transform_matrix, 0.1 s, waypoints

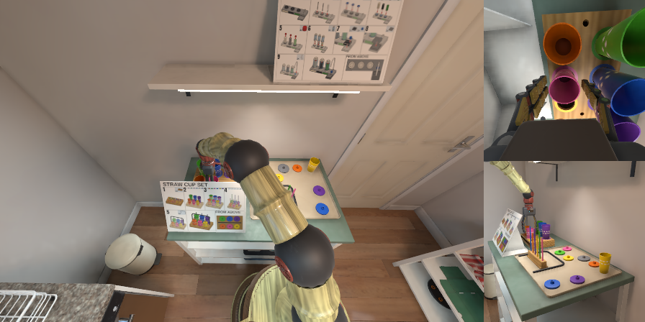R 611 370 112, 0 -1 -100, 100 -4 0, 77. Base. Camera 58 197 915, 67 0 -75, 1 -100 0
matrix: 0.044 0.999 -0.003 0.611 0.999 -0.044 -0.009 0.370 -0.009 -0.003 -1.000 0.112; gripper: 0.077
base: 0.000 0.000 0.000

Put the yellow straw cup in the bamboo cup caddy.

matrix: 0.047 0.999 -0.003 0.612 0.999 -0.047 -0.009 0.370 -0.009 -0.002 -1.000 0.133
base: 0.000 0.000 -0.001
